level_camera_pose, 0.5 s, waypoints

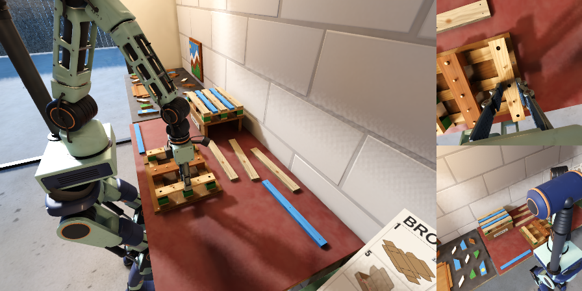R -123 550 542, 0 100 0, 39 0 -92, 35. Base. Camera 630, -1 59 81, 100 1 0
R469638386500600500539500408035 B500500500

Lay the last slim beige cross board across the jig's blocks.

R469642386500600500539500408000
